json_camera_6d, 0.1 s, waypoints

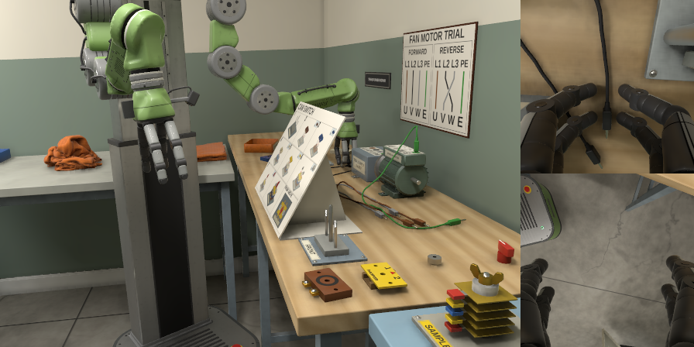R -183 -9 834, 13 97 21, 42 14 -90, 126, tips 18 -74 147, 18 74 147, -18 74 147, -18 -74 147. L 311 -42 1607, 3 97 24, -16 -23 96, 22, tips 18 19 147, 18 -19 147, -18 -19 147, -18 19 147. Base. Camera 381, -4 -97 -24
{"right": {"position": [-0.183, -0.009, 0.834], "rotation": [0.899, -0.206, 0.387, 0.418, 0.136, -0.898], "gripper": 0.126, "thumb": [0.018, -0.074, 0.147], "index": [0.018, 0.074, 0.147], "middle": [-0.018, 0.074, 0.147], "ring": [-0.018, -0.074, 0.147]}, "left": {"position": [0.311, -0.042, 1.607], "rotation": [-0.986, 0.072, -0.149, -0.162, -0.233, 0.959], "gripper": 0.022, "thumb": [0.018, 0.019, 0.147], "index": [0.018, -0.019, 0.147], "middle": [-0.018, -0.019, 0.147], "ring": [-0.018, 0.019, 0.147]}, "base": [0.000, 0.000, 0.000]}

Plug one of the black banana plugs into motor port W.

{"right": {"position": [-0.182, -0.009, 0.835], "rotation": [0.898, -0.207, 0.387, 0.418, 0.135, -0.898], "gripper": 0.126, "thumb": [0.018, -0.074, 0.147], "index": [0.018, 0.074, 0.147], "middle": [-0.018, 0.074, 0.147], "ring": [-0.018, -0.074, 0.147]}, "left": {"position": [0.311, -0.035, 1.609], "rotation": [-0.986, 0.075, -0.148, -0.162, -0.234, 0.959], "gripper": 0.021, "thumb": [0.018, 0.018, 0.147], "index": [0.018, -0.018, 0.146], "middle": [-0.018, -0.019, 0.147], "ring": [-0.018, 0.019, 0.147]}, "base": [0.000, 0.000, 0.000]}
